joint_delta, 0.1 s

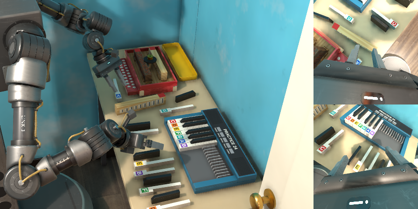R joints -28 39 25 133 -51 -34 -144, 398 -399 115, 75 18 -63, 49 -79 36, 110. L joints 48 12 -65 117 -83 -52 -86, 424 -43 114, 34 -49 -80, -92 -33 -18, 38. Torso joints 757. Base. Camera -70 -1461 1223, 33 71 -62, 92 -40 4

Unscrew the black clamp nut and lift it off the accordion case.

R500501501501499500502500 L670479376449488594694499 B500500500
